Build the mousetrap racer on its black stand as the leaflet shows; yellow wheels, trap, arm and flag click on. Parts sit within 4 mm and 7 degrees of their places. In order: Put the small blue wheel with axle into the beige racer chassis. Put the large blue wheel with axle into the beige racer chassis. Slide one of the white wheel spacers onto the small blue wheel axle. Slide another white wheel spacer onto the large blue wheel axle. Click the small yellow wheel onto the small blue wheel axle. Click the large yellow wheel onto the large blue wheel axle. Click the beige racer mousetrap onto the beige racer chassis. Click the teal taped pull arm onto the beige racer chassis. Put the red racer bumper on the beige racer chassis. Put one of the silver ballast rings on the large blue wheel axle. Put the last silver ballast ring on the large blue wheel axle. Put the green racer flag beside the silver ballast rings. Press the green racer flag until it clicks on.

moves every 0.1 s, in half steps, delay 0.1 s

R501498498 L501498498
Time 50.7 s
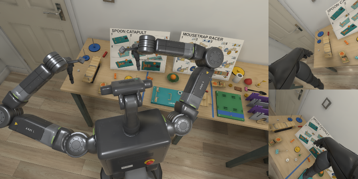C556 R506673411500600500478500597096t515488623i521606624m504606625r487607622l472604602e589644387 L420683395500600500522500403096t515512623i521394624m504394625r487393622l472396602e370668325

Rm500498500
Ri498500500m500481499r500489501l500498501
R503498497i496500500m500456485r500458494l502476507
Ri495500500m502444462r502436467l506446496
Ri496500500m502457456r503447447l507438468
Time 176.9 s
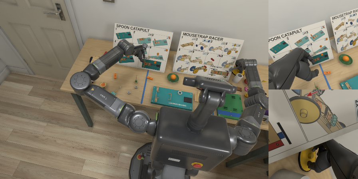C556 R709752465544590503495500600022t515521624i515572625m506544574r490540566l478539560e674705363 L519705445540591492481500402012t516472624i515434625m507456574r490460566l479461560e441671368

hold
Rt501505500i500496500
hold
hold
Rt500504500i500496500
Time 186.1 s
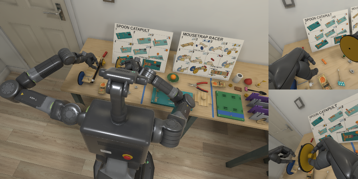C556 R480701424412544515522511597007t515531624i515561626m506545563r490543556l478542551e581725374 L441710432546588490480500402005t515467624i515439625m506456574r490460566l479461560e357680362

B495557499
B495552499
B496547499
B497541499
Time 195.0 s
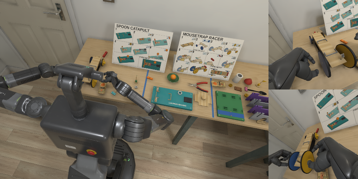C556 R451729423410539519525510596019t515523624i515571626m506543574r490541566l478540559e550741354 L403742434546588490479500402012t515472625i515434626m506456574r490460566l479461560e316685365

Lt500534499i500466498
Lt501532497i501471496
hold
hold
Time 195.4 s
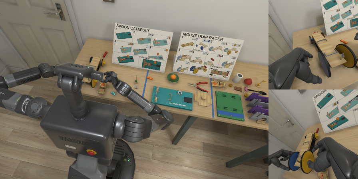C556 R451729423410539519525510596019t515523624i515571626m506543574r490541566l478540559e550741354 L403742434546588490479500402058t515503625i515403626m506456574r490460566l479461560e316685365

Lt500503499
hold
R511496499500500497500 L502490501500494503500t500490501i500506501
R528490500500500494500 L500474506498484506500t500485502i500511502
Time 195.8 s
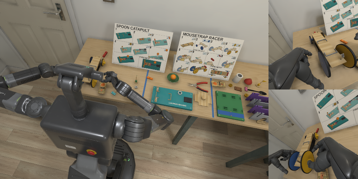C556 R451729423410539519525511596019t515523624i515571626m506543574r490541566l478540559e550741354 L403742434546588491479500402072t515512623i515394624m506456574r490460566l479461560e316685365

R554482504499498489500 L501456511498472509500t500485499i500511501
R577476505497498482500 L503446515499464510500t499488493i499512496
R593472508498498477500 L501442517501462511500t500488486i500512490
R601470507498498475500 L501442517498462512500t500494491i500511487e516472543
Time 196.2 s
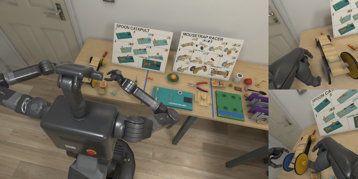C556 R462726424414547518525509596019t515523624i515571626m506543574r490541566l478540559e558734353 L403734436542591498499499400045t515493621i515411624m506456574r490460566l479461560e316684368

R601468507498496475500 L500442518497460513500t500497494i500504492e521466549
R601468507498496475500e535450483 L500442518498460512500t500498496i500502497e529458553
R603470508497496476500e553424469 L500444516498460512500t500495496i500502502m500500499r500500499l500500499
R603470505497496476500 L498446514498462512500t500499497i500502497m500500501r499500500l500500499
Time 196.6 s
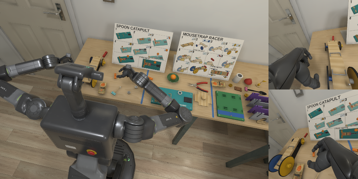C556 R483721426423562515524506597019t515523624i515571626m506543574r490541566l478540559e570720349 L402723441534594508526498403035t515487611i515418613m506456574r490460566l479461560e320678376

R607464506498498475500 L494450510497462513500t500498500i500502499m500500499r500500499
R598472504498498475500 L487462502495462512500t500497500i500504498m500500498r500499498l500500498
R599470507498498475500 L478468495495460512500t500501500i500499499m500500501r500500501l500500501
R601468507498498475500 L471474488494460510500i500499498m500500501r500500501
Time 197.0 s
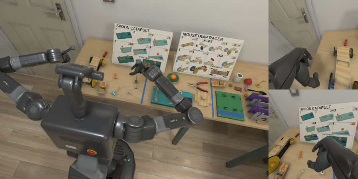C556 R504715428434574513524504597019t515523624i515571626m506543574r490541566l478540559e578706342 L400714443524596513551499414030t515484610i515422612m506456573r490460565l478461558e327669385

R600468506497496476500 L467484480494462510500
R598468504498496475500 L462490473492462509500
R596470507498498475500 L457496467492462509500
R591472506498498475500 L457500464491460508500
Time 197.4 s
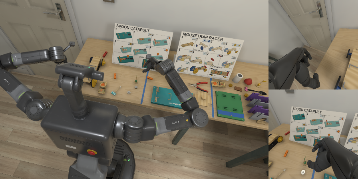C556 R524710429448585510522501598019t515523624i515571626m506543574r490541566l478540559e581699337 L393711439514598514572499431033t515486610i515420610m506456574r490460566l478461560e330665388

R580476504497498479500 L460504461491460508500
R560480503497498485500 L465508460489462507500e507482501
R537488502498500490500 L468510457489462507500e510470498
R516494500 L471510454491462505500e509468495
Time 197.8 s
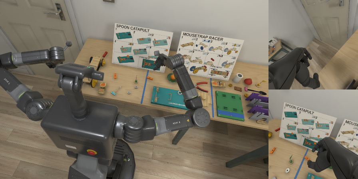C556 R539706431459591508520500598019t515523624i515571626m506543574r490541566l478540559e582696337 L385713431506599510588499452033t515486610i515420610m506456574r490460566l478461560e330664388

L472514450489460504500e508478496
R498498499501500498500 L474516450489460504500e506488500
L477516452489462504500e506488500
L482512459489468504500e506486500
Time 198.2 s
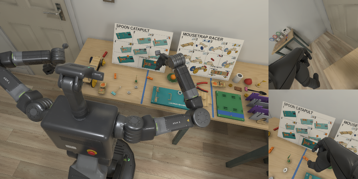C556 R540705431460591508521500598019t515523624i515571626m506543574r490541566l478540559e582695337 L380716421501600504598500478033t515486610i515420610m506456574r490460566l478461560e331659387

L488508471493478502500e504488498
R500498497 L493504484
hold
hold
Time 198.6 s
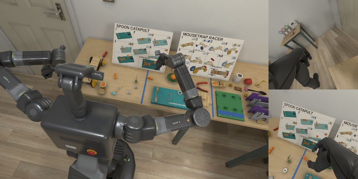C556 R540705431460591508521500598019t515523624i515571626m506543574r490541566l478540559e582695337 L378717416500600501600500491033t515486610i515420610m506456574r490460566l478461560e332657387

L500498500
hold
hold
L498498499
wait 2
L498500499 B500497500
B501489500
B503478500
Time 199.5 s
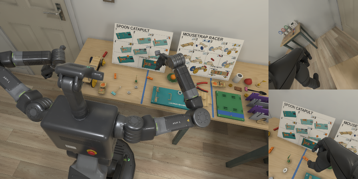C556 R540705431460591508521500598019t515523624i515571626m506543574r490541566l478540559e582695337 L378717416500600501600500491033t515486610i515420610m506456574r490460566l478461560e332657387

L505496497499500502500 B504466501
B506454501
B507446501
B508439501
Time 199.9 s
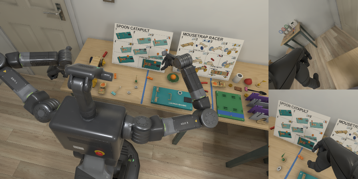C556 R552705430461592508520500598019t515523624i515571626m506543574r490541566l478540559e595695335 L389718415500600500600500491033t515486610i515420610m506456574r490460566l478461560e345657386

B507435502
B508433502
B508434501
B508437501
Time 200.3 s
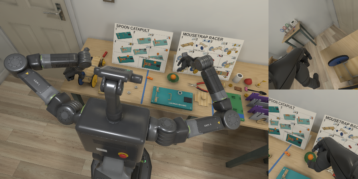C556 R578705428460591508520500598019t515523624i515571626m506543574r490541566l478540559e621695334 L416718412500600500600500492033t515486610i515420610m506456574r490460566l478461560e370658383

B507442501
B506448501
B505457501
R494496498500500500500 L496500499 B504469501
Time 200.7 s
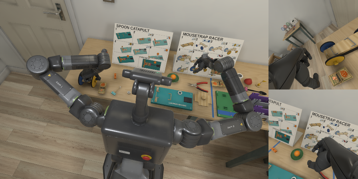C556 R603706426460591508520500598019t515523624i515571626m506543574r490541566l478540559e645695332 L440717410499600500600501492033t515486610i515420610m506456574r490460566l478461560e394658380

B502480501
hold
hold
hold
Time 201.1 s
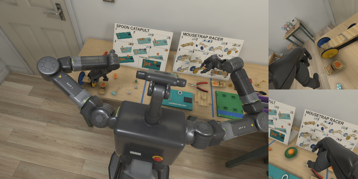C556 R612706426460591508519500598019t515523624i515571626m506543574r490541566l478540559e655695332 L449718409499600500600501492033t515486610i515420610m506456574r490460566l478461560e403658379

hold
hold
hold
hold
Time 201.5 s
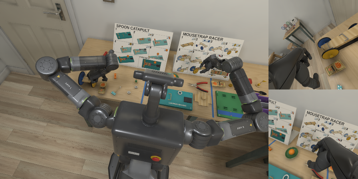C556 R611705426460591508519500598019t515523624i515571626m506543574r490541566l478540559e654695332 L448718409500600500600500492033t515486610i515420610m506456574r490460566l478461560e403657379

hold
L498502499
L497514500
L497530500
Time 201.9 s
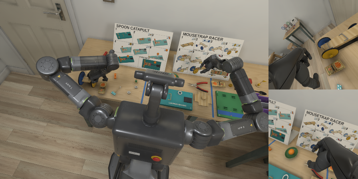C556 R611705426460591508519500598019t515523624i515571626m506543574r490541566l478540559e654695332 L449718409500600500600500492033t515486610i515420610m506456574r490460566l478461560e403657379

L494550500
L493568502
L493574502
L493574502e503522515
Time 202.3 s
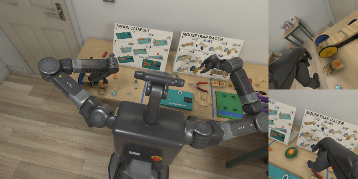C556 R611705425460591508519500598019t515523624i515571626m506543574r490541566l478540559e654695332 L448727409500600500600500492033t515486610i515420610m506456574r490460566l478461560e403661381

L494556500501500498500
L496538502
L497518500
hold
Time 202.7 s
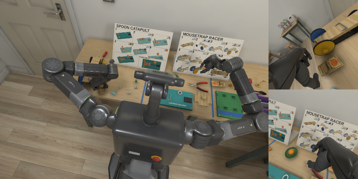C556 R611705426460591508519500598019t515523624i515571626m506543574r490541566l478540559e654695332 L447739410500600500600500492033t515486610i515420610m506456574r490460566l478461560e404665384

hold
hold
L503510505
L505524512
L508542522
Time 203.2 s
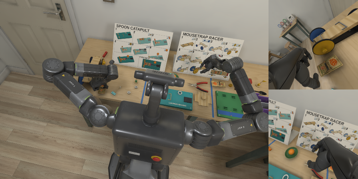C556 R611705425460591508519500598019t515523624i515571626m506543574r490541566l478540559e654695332 L447741410500600500600500492033t515486610i515420610m506456574r490460566l478461560e404666384

L509550526
L507550519e517530527
L504542508e508532515
L499532502i500499500e502528507
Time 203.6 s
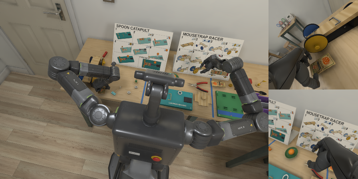C556 R612705425460591508520500598019t515523624i515571626m506543574r490541566l478540559e654695332 L449750415500600500600500492033t515486610i515421610m506456574r490460566l478461560e408669390

L498522499e502520504
L497514497e497512500
Le498508499
L498498499
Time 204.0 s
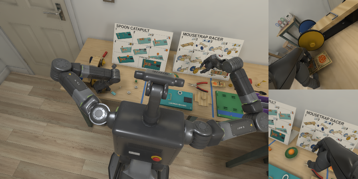C556 R611706426460591508519500598019t515523624i515571626m506543574r490541566l478540559e654695332 L449755415500600500600500492033t515486610i515420610m506456574r490460566l478461560e409674391

Li500499500
hold
hold
Li500499500
L497498497
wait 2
Lt501495497i501505497
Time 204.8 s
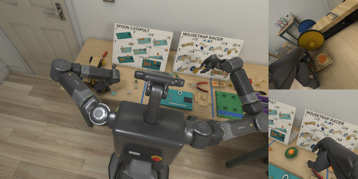C556 R611706426460591508519500598019t515523624i515571626m506543574r490541566l478540559e654695332 L449755415500600500600500492033t515486610i515420610m506456574r490460566l478461560e408674391

Lt502489497i502510497
Lt500498500i500502499l501500499
Lt499498500i500502499m500500498r500500498l501500498
Lt500495499i501505498m500500497r500500497l501500497
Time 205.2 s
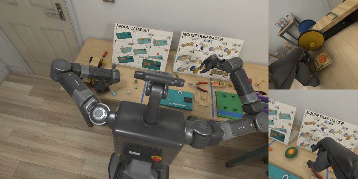C556 R611705426460591508519500598019t515523624i515571626m506543574r490541566l478540559e654695332 L449755415500600500600500492026t516482608i516425608m506456574r490460566l478461560e408674391

Li501506498m500500497
L498490499t501492497i501509497m500500497r500500497l501500497
L498472499t501491497m500500497r500500497
L498448499m500500497l500500498
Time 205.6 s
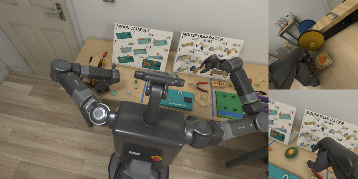C556 R611706426460591508519500598019t515523624i515571626m506543574r490541566l478540559e654695332 L449755415500600500600500492026t516481607i516425608m506456571r490460563l479461557e408674391

L498426499m500500497r500500497l500500498
L500426497m500500497l500500498
L500438497
L501462498m500500497r500499498l500499498
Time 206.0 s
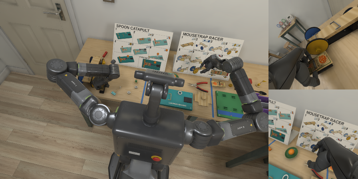C556 R611705426460591508519500598019t515523624i515571626m506543574r490541566l478540559e654695332 L448743415500600500600500492025t517481607i516425608m506456567r490460560l479461554e405670387

L500480500
hold
Lm500499498r500499498l500499499
hold
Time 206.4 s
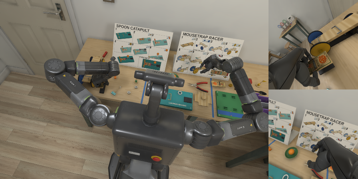C556 R611705426460591508519500598019t515523624i515571626m506543574r490541566l478540559e654695332 L449738415500600500600500492025t517481607i516425608m506456564r490459558l479460552e405668386

hold
R504496495 L505492507503512500500r499499499l500499499
R507496495 L513484516505524497500e501488496
R507496495 L520474522508532496500
